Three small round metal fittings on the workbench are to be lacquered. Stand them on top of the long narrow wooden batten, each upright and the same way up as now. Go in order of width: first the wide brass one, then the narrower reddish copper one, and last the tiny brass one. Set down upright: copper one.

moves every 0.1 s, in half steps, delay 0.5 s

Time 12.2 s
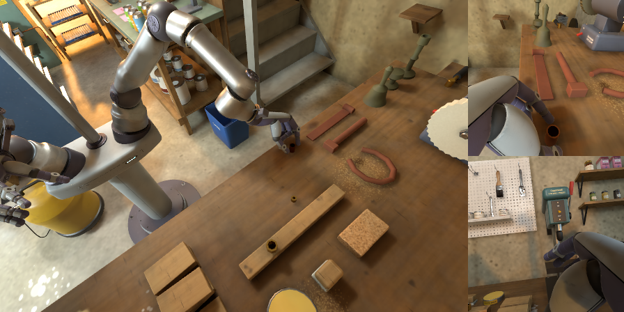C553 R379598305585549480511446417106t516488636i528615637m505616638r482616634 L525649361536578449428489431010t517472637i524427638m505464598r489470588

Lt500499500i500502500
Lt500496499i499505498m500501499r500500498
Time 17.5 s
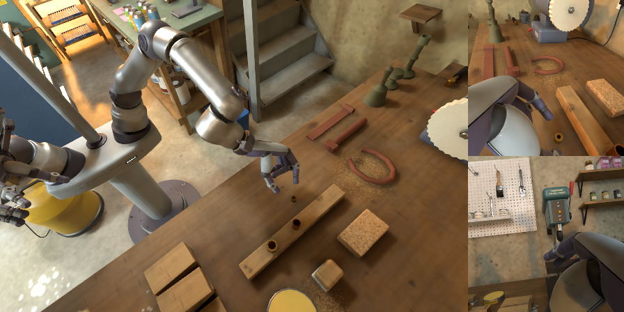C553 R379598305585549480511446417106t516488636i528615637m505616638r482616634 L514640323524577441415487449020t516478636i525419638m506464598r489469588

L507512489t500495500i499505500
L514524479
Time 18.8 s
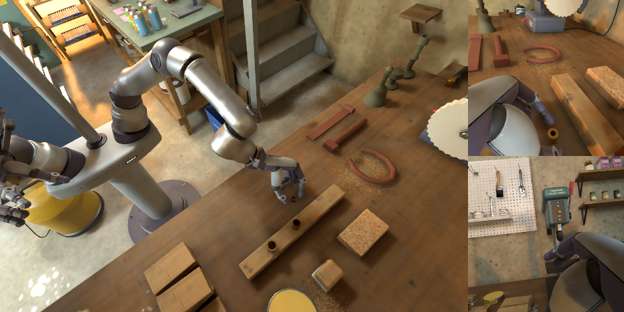C553 R379598305585549480511446417106t516488636i528615637m506616638r482616634 L519650318523579443415488449011t516473636i524428638m505464598r489470588

Lt500495500i500504500
Lt500496500i500504500
Lt500495500i500504500
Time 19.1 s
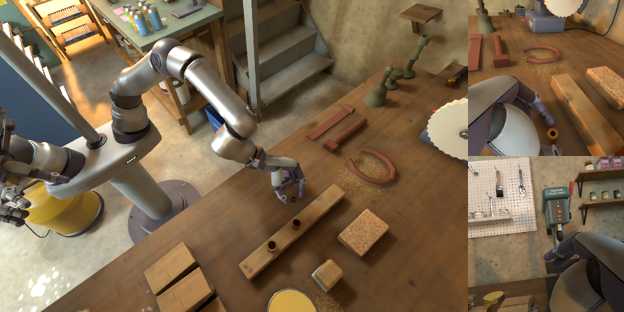C553 R379598305585549480511446417106t516488636i528615637m506616638r482616634 L519650318523578443415488449010t517472637i524427638m505464598r489469588

Lt499495500i499504500
Lt499495500i500504500
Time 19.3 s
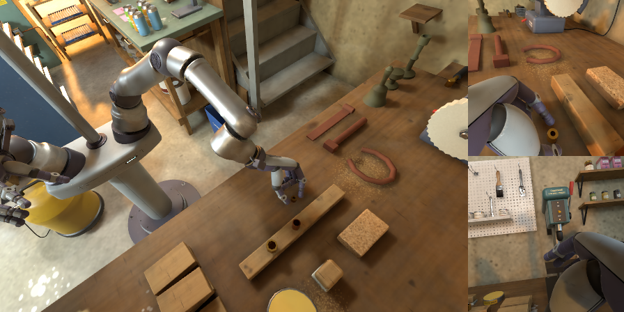C553 R379598305585549480511446417106t516488636i528615637m505616638r482616634 L519650318523578443415488449006t517470637i524430638m505464599r489469589

Lt499499499i500501500
Lt500495498i500503498m500500499r500501499
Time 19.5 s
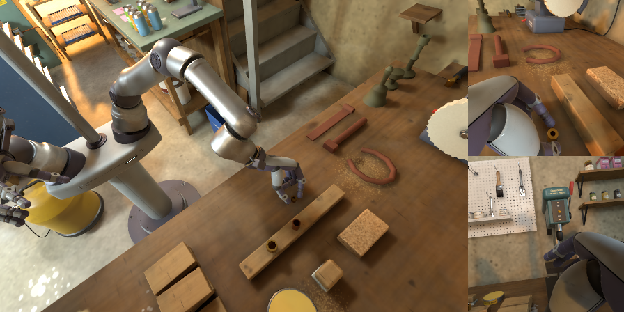C553 R379598305585549480511446417106t516488636i528615637m506616638r482616634 L519650318523578443415488449003t517467637i524432638m506464599r489469589

Lt500491497i499507497m500502495r500502495
Lt500492498
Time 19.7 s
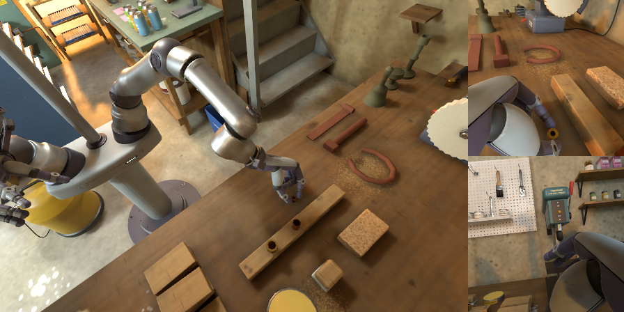C553 R379598305585549480511446417106t516488636i528615637m505616638r482616634 L519650318523578443415488449000t517466637i524434638m506464599r489469589

L502498499t500496499i500503499m500502495r500501495
L502484499m500502495r500501495
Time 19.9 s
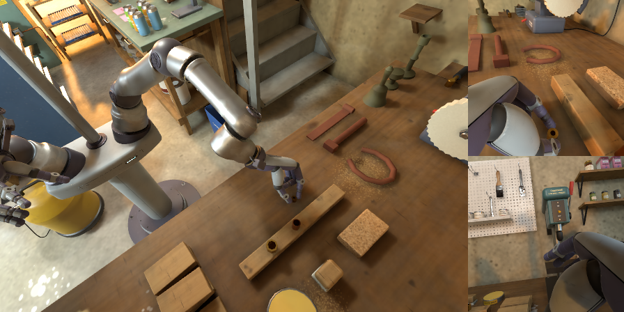C553 R379598305585549480511446417106t516488636i528615637m505616638r482616634 L519650318523578442415488449000t517464638i524436638m506464599r489469589

L503468498m500502495r500501495
L514450492500502500500i500504499m500502495r500501495
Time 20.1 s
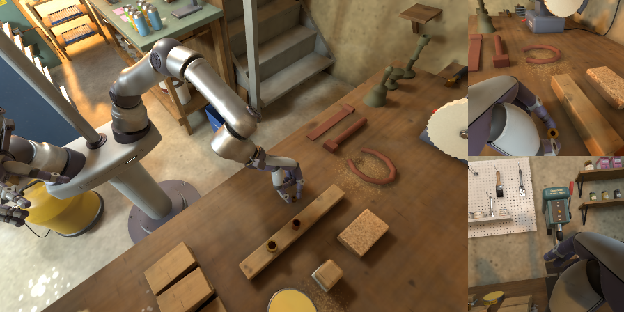C553 R379598305585549480511446417106t516488636i528615637m506616638r482616634 L519650318523578443415488449000t517464637i524436638m505464598r489469588

L526442482500506500500m500501495
L542450472500510500500
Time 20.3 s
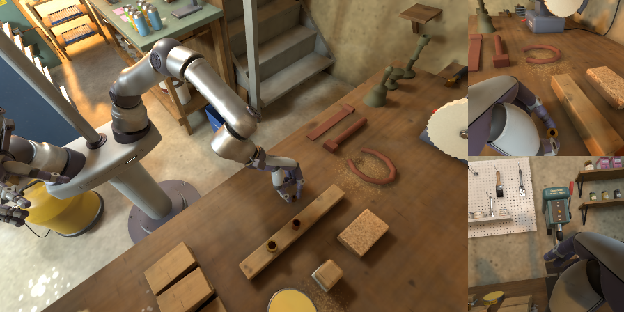C553 R379598305585549480511446417106t516488636i528615637m505616638r482616634 L519650318523578442415488449000t517463636i524436637m506465596r489471585

L553468464499510498500t501495499i500505499m500501496r500500498
L550488466499506498500t501494499i500506498m500501496r500500497
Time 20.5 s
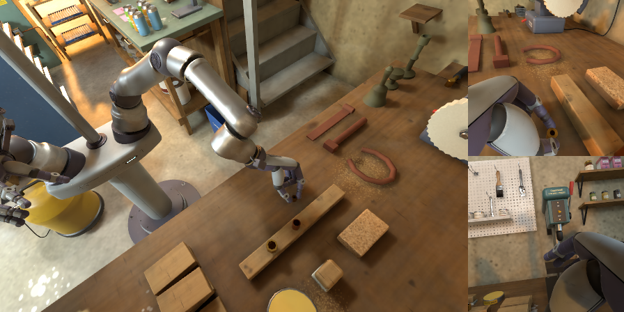C553 R379598305585549480511446417106t516488636i528615637m506616638r482616634 L520648317523579443415488449000t517463636i524436638m505466593r489471581

L539502475499504498500t501493498i500507497m500501495r500500496
L523504484t501492498i499508497m500501495r500500496
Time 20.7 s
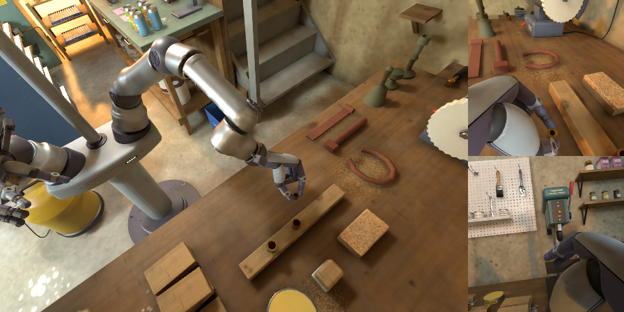C553 R379598305585549480511446417106t516488636i528615637m505616638r482616634 L521642316522579442414488450000t517463636i524436638m506467591r489472578

L508502494t501493498i499506498m500501495r500500496
Lt501497499i500503499m500500497r500500498
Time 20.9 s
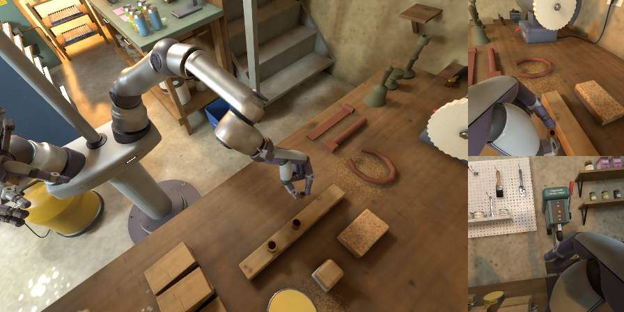C553 R379598305585549480511446417106t516488636i528615637m505616638r482616634 L525638314521579442413488452000t517463636i524436638m506467589r489472577

Lm500500501r500500501
L500502500m500499503r500500503
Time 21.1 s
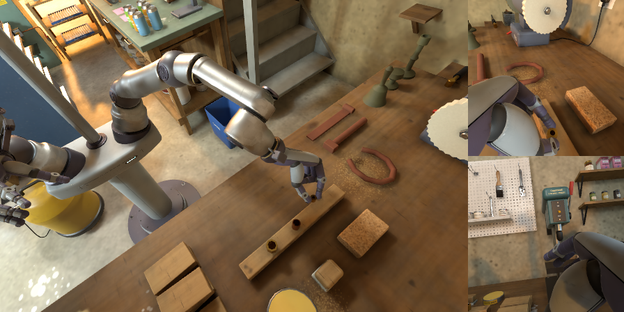C553 R379598305585549480511446417106t516488636i528615637m505616638r482616634 L531637309519579441412487455000t517463637i524436638m506467586r489472575

L499510498500502500500m500499504r500500504
L497518500
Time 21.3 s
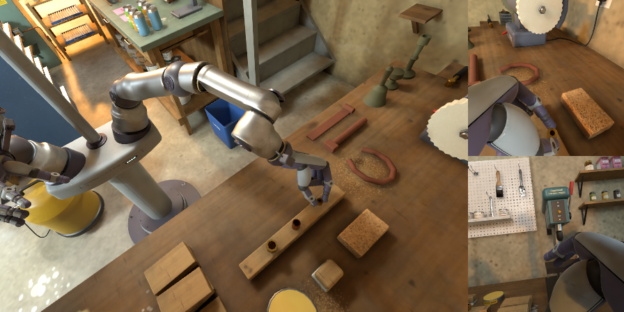C553 R379598305585549480511446417106t516488636i528615637m505616638r482616634 L533637308519578441411488456000t516462636i524436637m505468583r489472573

L498520501
L500516500
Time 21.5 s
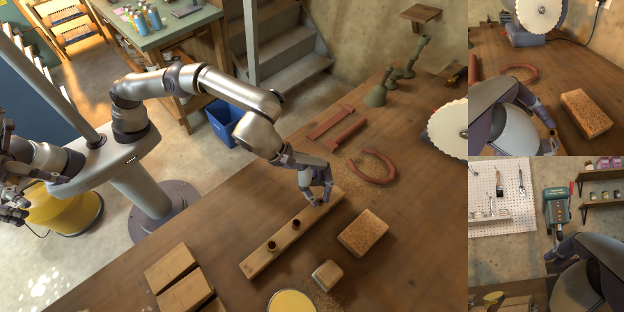C553 R379598305585549480511446417106t516488636i528615637m505616638r482616634 L533637308519578441411488456000t516462636i524436638m505468581r489472571

L500514500
L500510500i500503499m500500501
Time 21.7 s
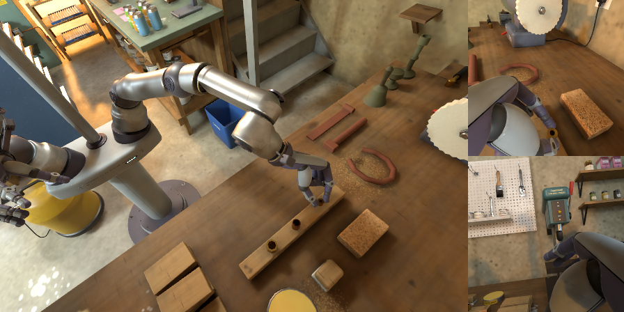C553 R379598305585549480511446417106t516488636i528615637m505616638r482616634 L533638308519578441411488456000t517463636i524436638m505468583r489472574

L500506500t500499500i500501500
L500504500501500502500t500501500i500499500m500500499
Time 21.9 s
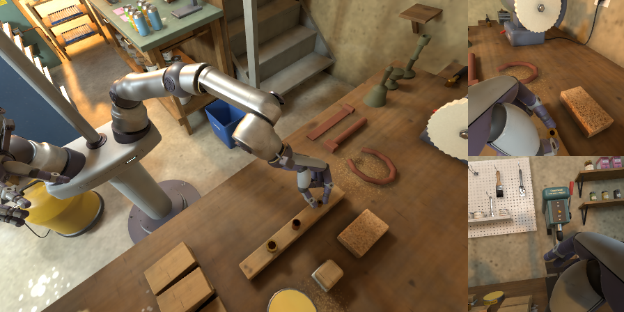C553 R379598305585549480511446417106t516488636i528615637m505616638r482616634 L533640308518578440411488456000t517463636i524436638m505467585r489472575

Lt500502500i500499500m500500499
Lt500502500i500498500
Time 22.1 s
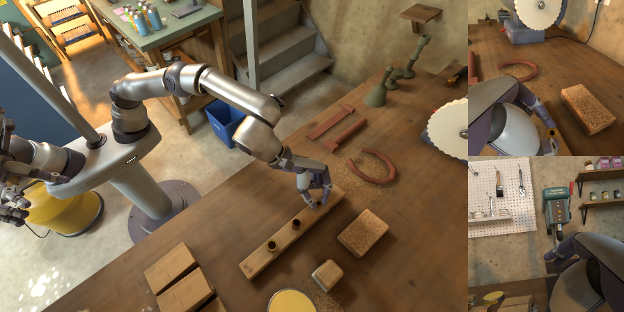C553 R379598305585549480511446417106t516488636i528615637m506616638r482616634 L533641307518578440411488456000t517463636i524436638m506467585r489472576

Lt500503500i500497500
Lt500506500i500494500m500500503r500500502
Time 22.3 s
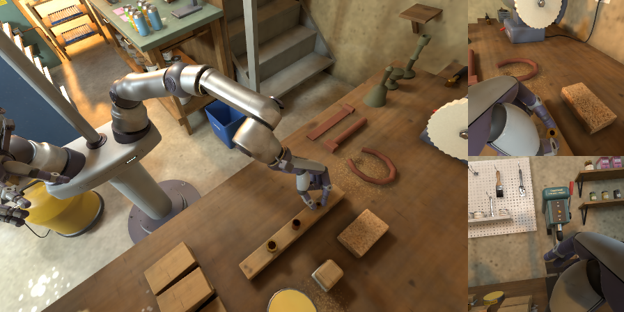C553 R379598305585549480511446417106t516488636i528615637m506616638r482616634 L533642308518578440411488456000t517463636i524436638m506467585r489472576

Lt500506500i500494500m500499508r500499507
Li500495500m500498509r500498509
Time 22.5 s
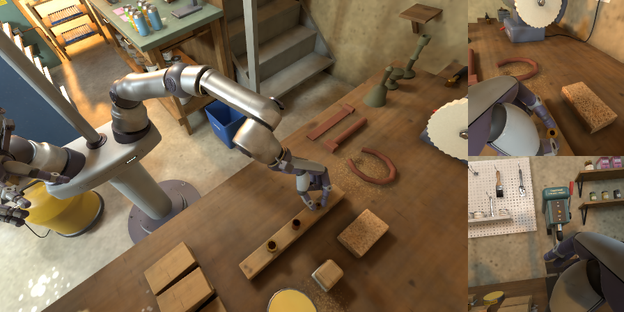C553 R379598305585549480511446417106t516488636i528615637m506616638r482616634 L533643308518579441411487456000t517464637i524435638m506467585r489472576

Lm500497509r500498509
L500496500m500498506
